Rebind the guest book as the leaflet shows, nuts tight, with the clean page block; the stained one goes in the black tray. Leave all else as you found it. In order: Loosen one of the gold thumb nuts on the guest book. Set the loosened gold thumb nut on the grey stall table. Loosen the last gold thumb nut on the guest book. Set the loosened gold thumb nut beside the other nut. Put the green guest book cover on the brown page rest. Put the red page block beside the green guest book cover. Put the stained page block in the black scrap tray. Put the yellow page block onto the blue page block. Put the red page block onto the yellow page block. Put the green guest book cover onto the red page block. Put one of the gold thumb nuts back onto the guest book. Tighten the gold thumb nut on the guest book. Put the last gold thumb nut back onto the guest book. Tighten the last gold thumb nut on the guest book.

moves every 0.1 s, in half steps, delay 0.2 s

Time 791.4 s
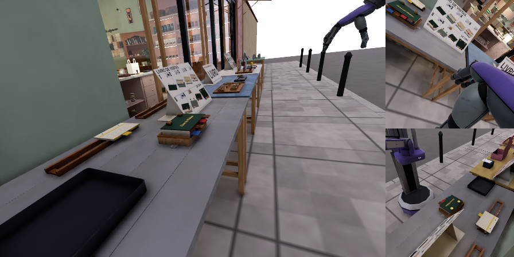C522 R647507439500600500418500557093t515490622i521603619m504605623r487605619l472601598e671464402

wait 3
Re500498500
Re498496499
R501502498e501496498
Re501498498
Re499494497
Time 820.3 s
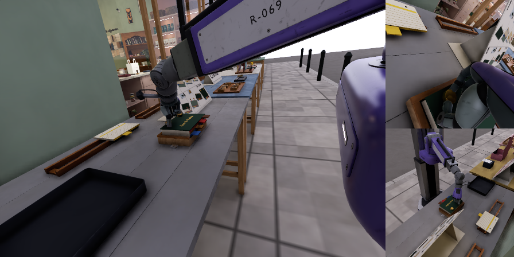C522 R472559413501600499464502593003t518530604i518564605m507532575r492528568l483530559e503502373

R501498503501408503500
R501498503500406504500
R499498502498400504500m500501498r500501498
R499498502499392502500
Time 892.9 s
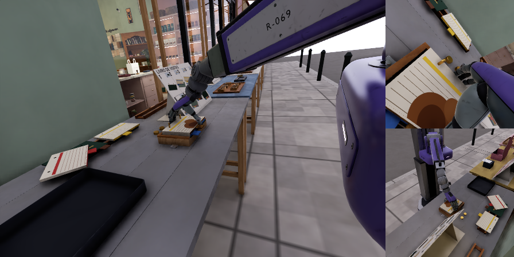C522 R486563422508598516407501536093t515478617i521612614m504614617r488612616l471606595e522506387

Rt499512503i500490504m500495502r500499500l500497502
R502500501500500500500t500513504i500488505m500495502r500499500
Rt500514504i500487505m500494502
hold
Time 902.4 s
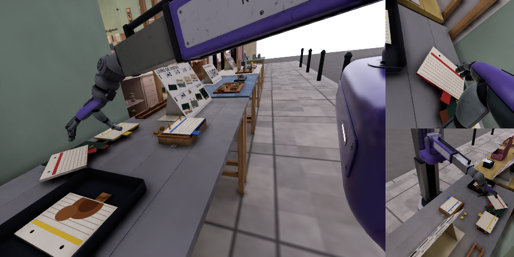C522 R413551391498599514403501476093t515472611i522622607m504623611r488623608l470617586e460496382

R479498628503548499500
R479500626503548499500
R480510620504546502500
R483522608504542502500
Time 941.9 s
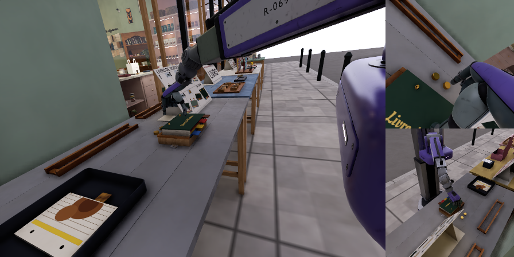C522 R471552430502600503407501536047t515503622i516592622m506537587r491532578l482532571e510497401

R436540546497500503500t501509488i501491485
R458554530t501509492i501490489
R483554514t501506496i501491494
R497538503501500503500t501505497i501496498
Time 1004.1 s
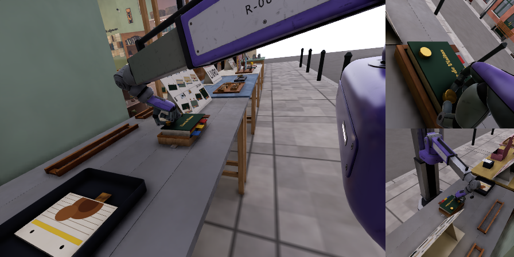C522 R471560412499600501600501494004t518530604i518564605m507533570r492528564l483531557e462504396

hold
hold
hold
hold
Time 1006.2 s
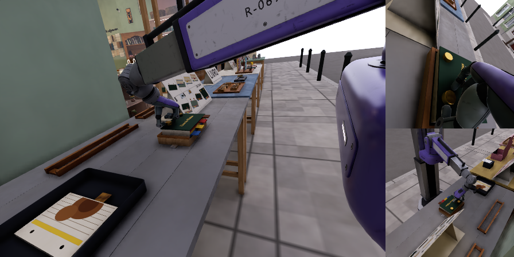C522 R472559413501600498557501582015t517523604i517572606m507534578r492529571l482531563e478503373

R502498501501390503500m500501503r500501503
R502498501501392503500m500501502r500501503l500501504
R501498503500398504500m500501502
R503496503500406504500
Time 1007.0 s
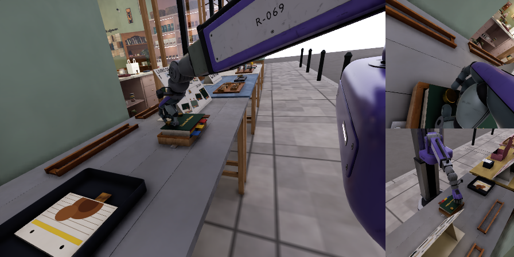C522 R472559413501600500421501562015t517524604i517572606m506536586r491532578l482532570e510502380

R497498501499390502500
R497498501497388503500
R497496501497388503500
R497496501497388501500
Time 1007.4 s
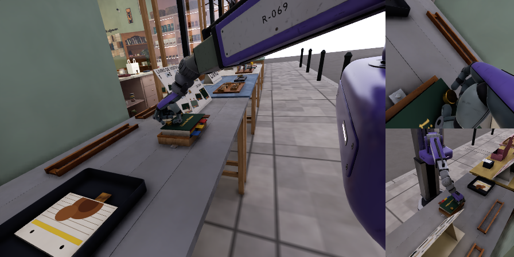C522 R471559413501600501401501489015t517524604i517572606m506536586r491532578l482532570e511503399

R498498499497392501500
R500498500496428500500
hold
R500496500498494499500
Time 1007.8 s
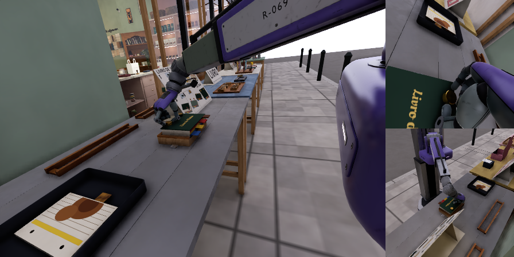C522 R470559413500600501432500427015t517524604i517572606m506536586r491532578l482532570e500504415

hold
hold
hold
hold
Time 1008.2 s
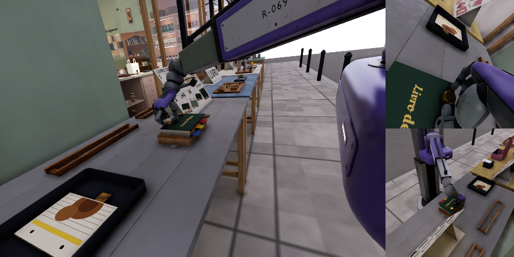C522 R470559413500600500434500425015t517524604i517572606m506536586r491532578l482532570e499504416

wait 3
R501502498500502500500t500503500i500496500
R501504498t500505500i501495500
R500502500500502500500i501495500
R500498500500504500500i501495499
R503498499500510500500t500502500i500495499
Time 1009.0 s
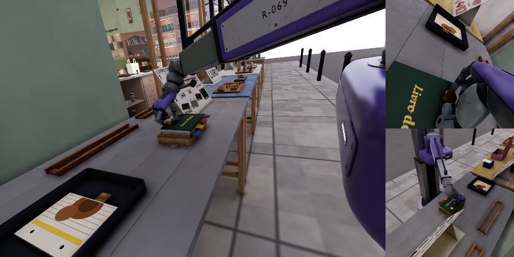C522 R470560413500600500433500426009t517528604i518567606m506536586r491532578l482532570e499504416

R503498499500520500500t500498499i500498499
R503498499500554500500t501503498i501495497m500499498r500499497l501500499
R504498500502590501500t501507496i502491495m500498496r500499496l501499496
R504498500502608501500t501509496i502490495m500498496l502499496
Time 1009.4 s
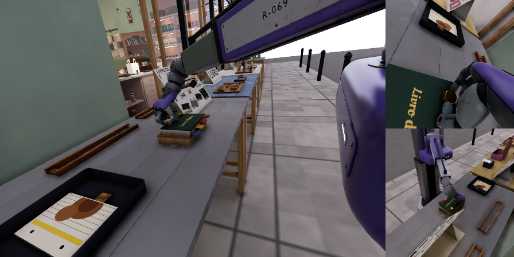C522 R470560413501600499419500441008t517528604i518565605m506536586r491532578l482532570e503504412

R504498500502612501500t502510496i502489495m500498496r500499496l502499496
R505498498502612501500t502510496m500498496r500499496l502500496
R503498497502612501500m500499496r500499496l501499496
R503498497502604501500m500499496r500499496l501499496
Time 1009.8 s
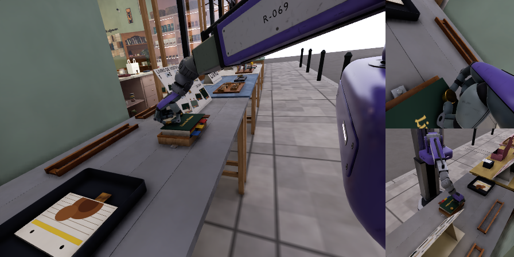C522 R471560414501600499402501519005t517529604i519564605m506533581r492530574l484531564e512503393

R502500496502596501500m500499496r500499496l500499496
R502500496503590499500m500499496r500499496
R500498496503590499500m500499496r500499496l500500498
R500498496504592500500m500499496r500499496l500501498
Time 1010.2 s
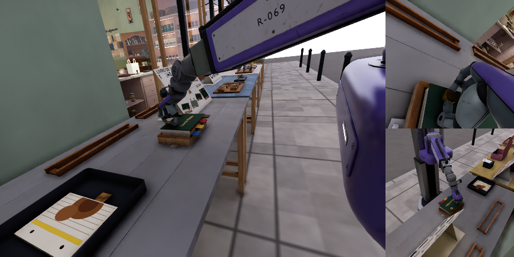C522 R472560413500600498439502579004t517530604i519564605m507532576r492529569l484530559e507502376

R499498497504598500500
R499498497503608499500m500500497r500500496
R499498497502614496500
R498498499502614496500
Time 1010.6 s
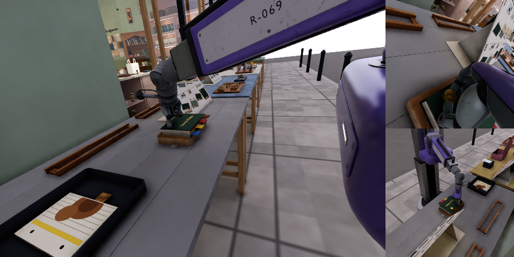C522 R472560413499600499507501600003t517530604i519564605m507531572r492528566l483531557e492503369

R498498499502614496500m500501498r500500497
R498498499499612497500
R497498501499616497500
R497498501499614497500
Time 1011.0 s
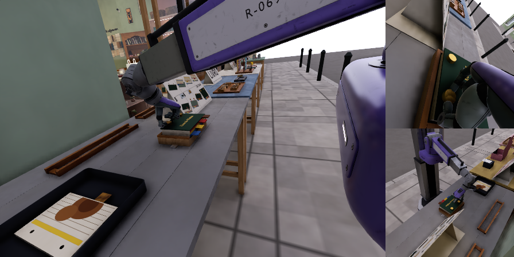C522 R471560412499600500579501562004t517530604i519564605m507532570r492528564l483531557e472504377

R499498502499614497500
R499498502496604498500
R499498502496566498500
R502498501498526499500
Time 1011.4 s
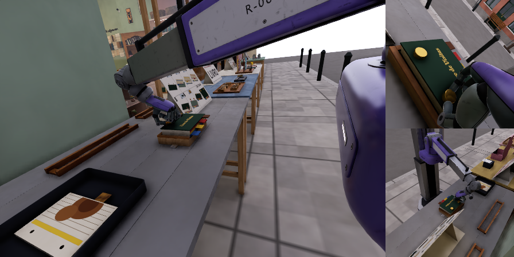C522 R471560412499600501599501485004t517530604i519564605m507532569r492528564l483531556e462504396

hold
hold
hold
hold
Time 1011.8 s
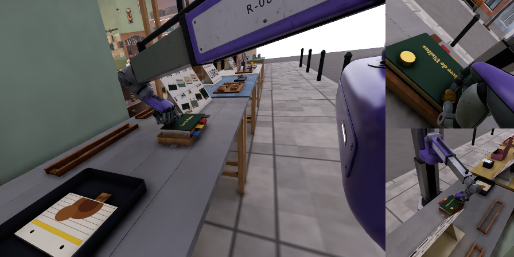C522 R470560412500600500596501473004t517530604i519564605m507532569r492528564l483531556e461504399

R504498502498498499500t501505498i501494498r500500499
R504496502498496499500t501500500i500499500r500500501l500500501
R502496501500492500500t500499500i500501500r499500500l500500499
R502496501500482500500r500500499l501500500
R504496500500446500500t500499499i500501499r500500499l501500500
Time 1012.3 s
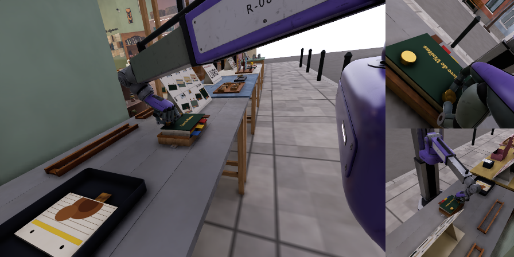C522 R471559412500600500597500477005t517529605i518566606m507532569r492528565l483531557e461504399

R504496500500408500500t500498500
R505496498502390501500t499494501i499505500m500500501r500500501l500500501
R504496500502388501500t499494500m500501508r499501505l499500505
R504498500502386501500t500497499m500502509r499501506l499500510
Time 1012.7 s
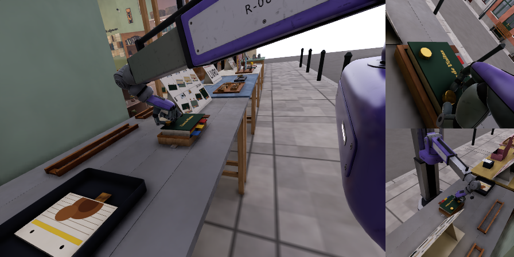C522 R471559413500600499594500533009t517526605i518568605m507532569r492528565l483531556e465504385

R502498501502386501500m500502509r499503507l500500507
R502498501502384501500m500503509r500502507l501500506
R504498502501388503500t500501500m500502507r500502506l501500505
R504498502500386504500m500502506
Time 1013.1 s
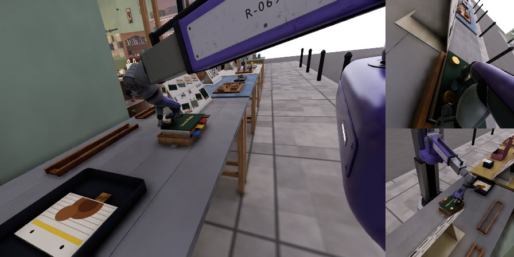C522 R471559413501600499539501592015t517523604i518571605m507534580r491531573l482531564e483503371

R502498501500388504500
R502498501501396503500r500500501l500501502
R501496503501406503500
R503496503500408504500
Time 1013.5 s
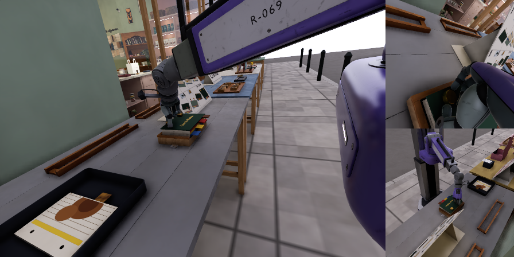C522 R471559413502600499459502591015t517524604i518572605m507536586r492532577l483531568e502502372

R500496504500412504500l500501501
R498498504500408504500l500501501
R499498502498400504500
R499498502497392503500l500501501
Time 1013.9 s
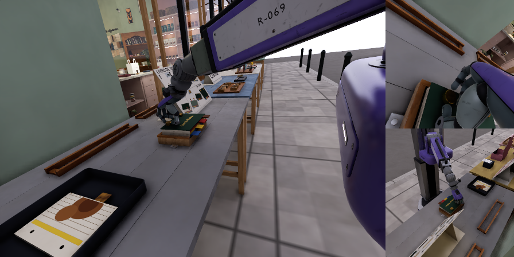C522 R471559413502600500411501546015t517524604i518572605m507536586r492531578l482532570e511502384

R497498501497388503500
R497496501497386503500
R498496499497386501500
R498498499497394501500
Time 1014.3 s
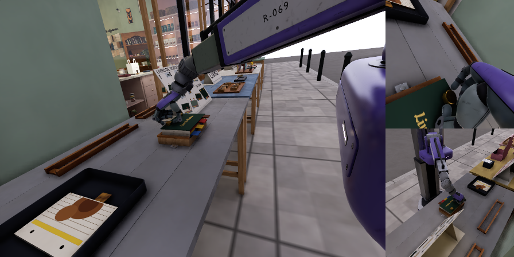C522 R471559413501600501406501467015t517524604i518572605m507536586r492531578l482532570e508503405

R498498499497432501500
hold
hold
R502498501498500499500
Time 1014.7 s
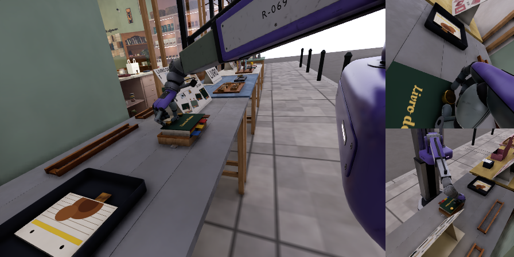C522 R470559413500600500434500425015t517524604i517572605m507536586r492531578l482532570e499504416

hold
Rt501502500i500498500
R501500498t500505500i500495500
R501502498500502500500
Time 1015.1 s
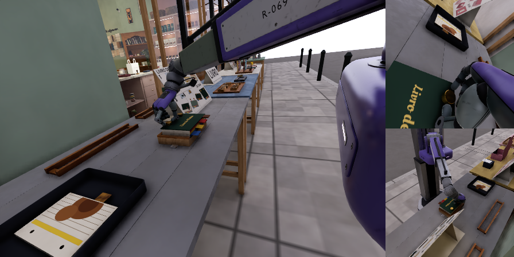C522 R470559414500600500434500425015t517524604i518571605m507536586r492531578l482532570e499504416

R501502498500504500500t500504500i500495499
R503500499500506500500i501495499
R503498499500508500500t500497500i501495499
R500498500500518500500t500504498i501493497m500499499r500499498l501500499
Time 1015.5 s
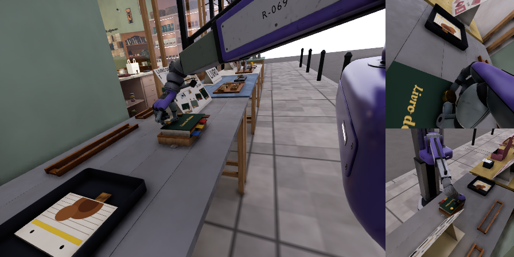C522 R470560413500600500432500427008t517529604i518566605m507536586r492531578l482532570e500504416

R502498501500550500500t501512495i502487493m500498496r500499496l501499496
R504498500500584500500t502518492i504483489
R504498500502600501500m500498496r500499496l501499496
R504498500502604501500t504520491i504481489m500498496r500499496l502500496
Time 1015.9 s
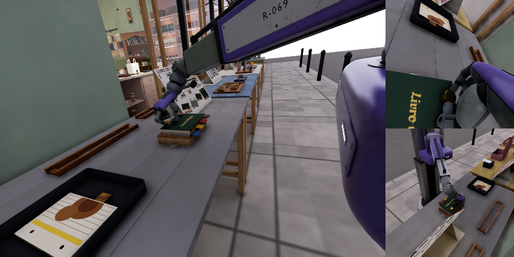C522 R470560414501600499411500455005t516529604i518563604m507535583r492531575l482532567e506504409

R505498498502602501500m500499496r500499496
R505500498502604501500t504519490m500499496r500499496l501500496
R503500497502600501500i504481488m500499496r500499496l500499496
R503500497502596501500m500499496r500499496l500499496
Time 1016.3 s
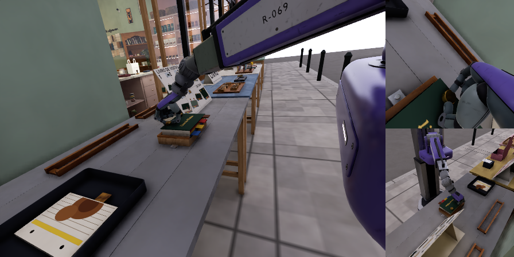C522 R471559414501600499404501529004t516530604i518563605m507533579r492530571l484531562e512503390

R502500496504592502500m500499496r500499496l500500497
R502500496504590502500m500499496r500499496l500500498
R501498498504572502500
R500498500504536500500m500500497r500500497
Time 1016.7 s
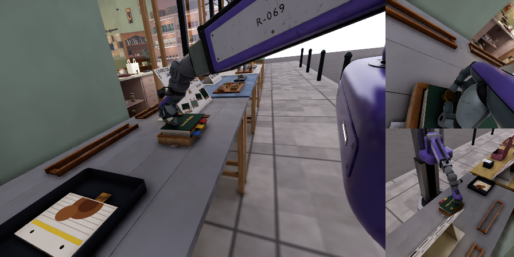C522 R472559413500600499445501583003t516530604i518563605m507532574r492528567l483531558e506502375

R500498500503510499500
hold
hold
R501500498500508500500
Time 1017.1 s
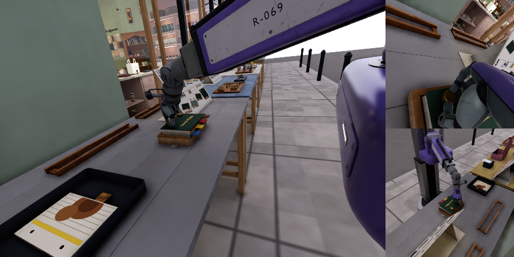C522 R472559413500600499458501591003t516530605i518563605m507532571r492528565l483531557e503502372

R499500497500518500500
R499500497502530501500
R501500498502542501500
R501500498502548501500
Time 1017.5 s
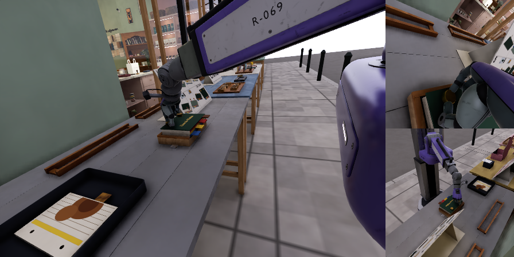C522 R472559413500600499470501595003t516530605i518564605m507532571r492528565l483531557e501502371

R501500498501550498500
R498500499501550498500
R498500499503550499500
R500500500503550499500
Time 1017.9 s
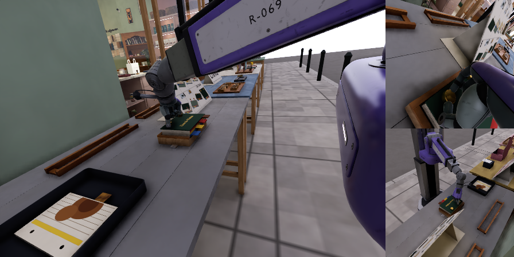C522 R472559413500600499506501600003t516530605i518563605m507532571r492528565l483531557e492503369

R500500500500550500500
R500500500500550500500
R500500500501550498500
R500500500501550498500
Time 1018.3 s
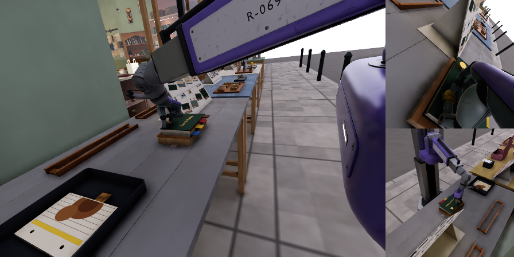C522 R471559413499600499541501591003t516530605i518563605m507532571r492528565l483531557e483503371

R500500500501550498500
R500500500501550498500
R500500500501550498500
R500500500500550500500
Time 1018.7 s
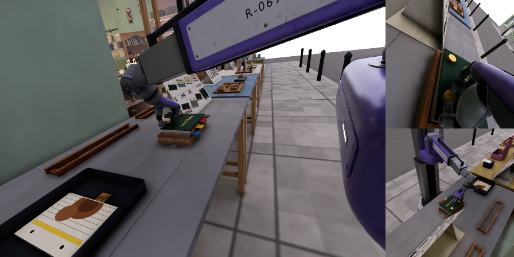C522 R471559412500600500571500570003t516530605i518564605m507532571r492528565l483531557e474504375

R500500500498550499500t505519489m500501499r500501498
R500498500499550497500
R499498502501550498500
R499500502500552500500
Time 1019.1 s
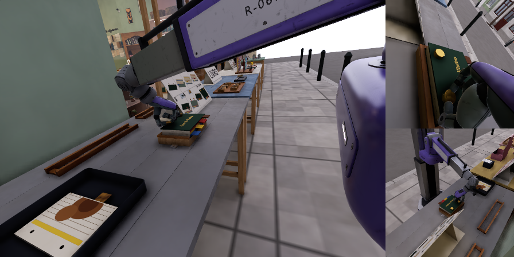C522 R471559412500600500591500541003t516530605i519563605m507533570r492529565l483531557e467504382

R500500500498548499500
R502498501499536497500
R501498503501524498500
R501498503500520500500i503482489
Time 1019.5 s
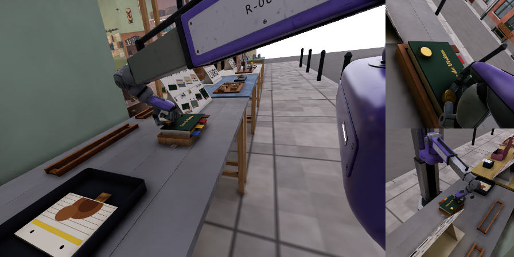C522 R471559412500600500600500510003t515530605i519564605m507533570r492529564l483531557e463504390

R503498499500494500500
hold
hold
hold
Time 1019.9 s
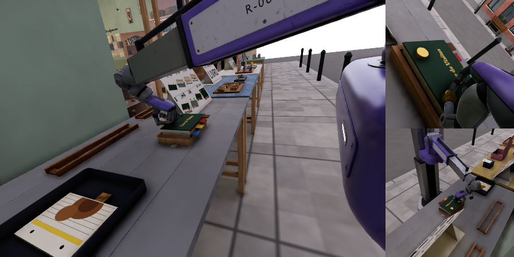C522 R471559412499600500600500509003t516530605i520564605m507533570r492529564l483531557e463504390

hold
Rt504511494i501489494
Rt500501500i500499500r500500499
Rt500499500i500501500r500499500
Rr499500500
Rt500498500i500501500r500501500
Rr500501500
Rt500495501i500504500
Rt499491501i498509500m500501507r499500503l500501504
Rt500491501i497511499m500501511r499501506l500500505
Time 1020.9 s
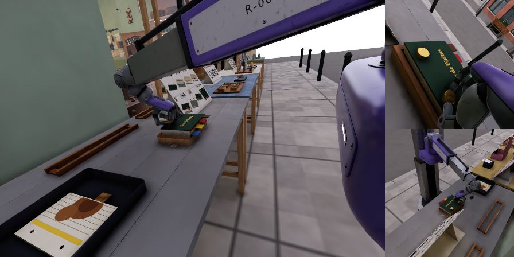C522 R471559412500600500600500509008t516527605i520567606m507533570r493529565l483531557e463504390

Rt500490502i497511501m500502511l500501510
Rt500490506i497510506m499502510l500500505
Rt499492507i498508508m499502506r500501503
Rt499495505m500502504r500501503l500501502
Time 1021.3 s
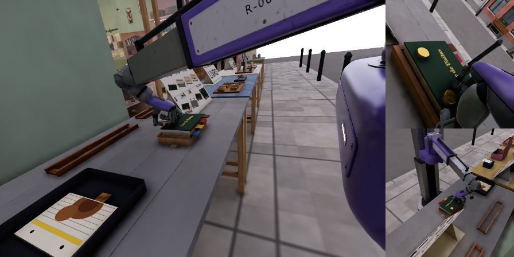C522 R471559412500600500600500509027t516515608i517580607m507535582r492530572l482531565e463504390

Ri499507505m500501502
Ri498508503r500501503l500501502
R503506499i498509503l500501502
R503496499497494501500i498510503r500500503l500501504
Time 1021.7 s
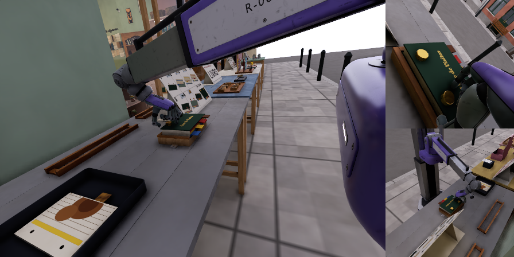C522 R471558412501600501600499509033t515510613i516580613m506536586r492531575l482532566e462503390

R503478499497484501500i498511502
R507458499499466502500l500500503
R512446497499446502500i500498499
R517446492499430502500i501495499
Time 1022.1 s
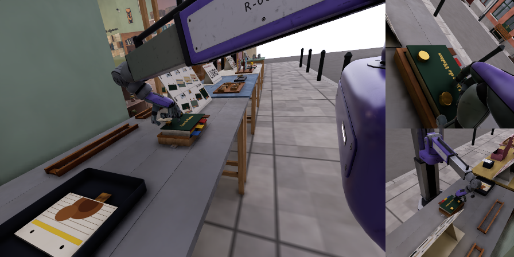C522 R471554412501600500598499522038t515510613i514590616m506536587r492531578l482532570e464499387

R519448491499422502500i501495499
R521450492502420501500i501498499
R523452493502418501500
R521454492502420501500
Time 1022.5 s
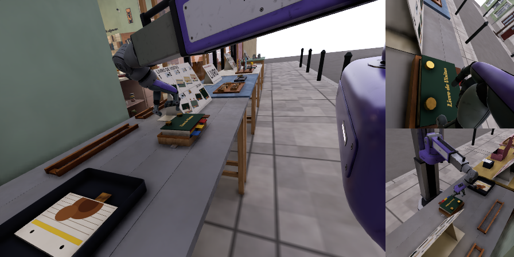C522 R475543411500600499572500570036t515510613i515585614m506536587r492531578l482532571e477489374

R521454492502422501500
R518460493502432501500
R515468496501448503500
R510480498499468502500
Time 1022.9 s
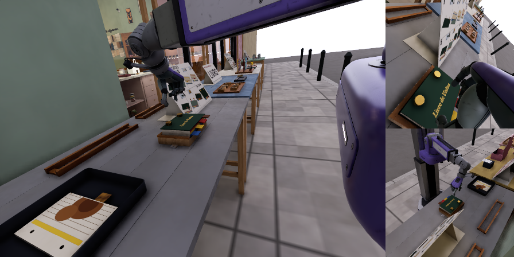C522 R479533409501600500523500597036t515510613i515585614m506536587r492531578l482532571e495481365

hold
hold
R500500500502500501500
hold
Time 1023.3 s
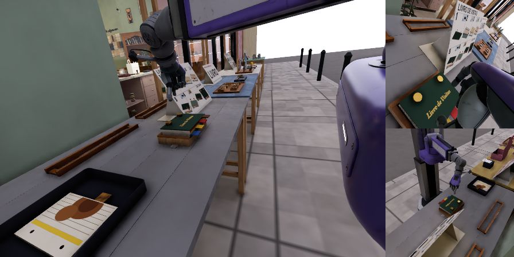C522 R480531409500600499509501600036t515510613i515585614m506536587r492531578l482532571e500479364

hold
R502498501
hold
hold
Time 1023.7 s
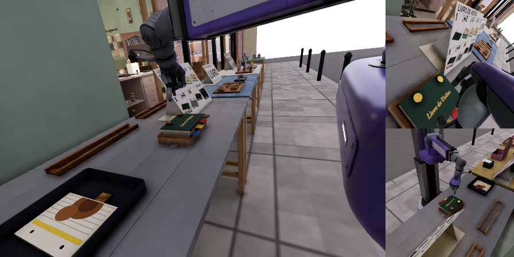C522 R480531409500600500509500600036t515510613i515585614m506536587r492531578l482532571e500480364

hold
hold
hold
hold
